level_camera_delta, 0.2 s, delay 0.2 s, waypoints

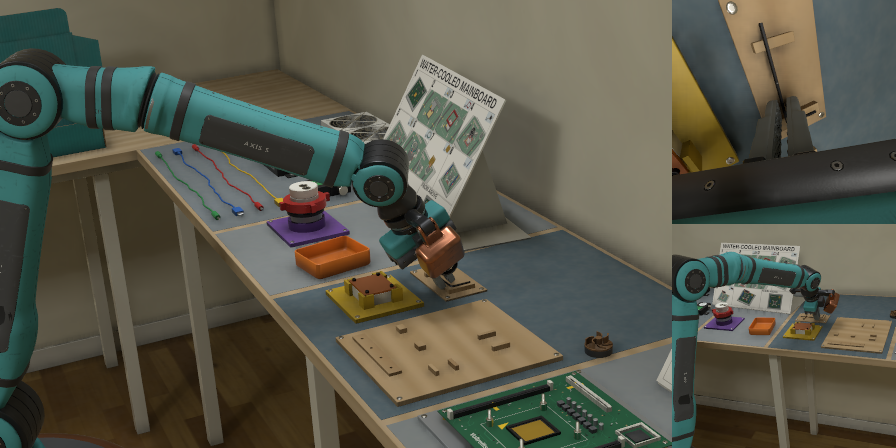R 114 748 1685, 40 90 17, 84 -44 33, 8. Camera 763, -3 35 93, 100 8 0

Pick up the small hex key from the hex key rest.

R500502501499499500492
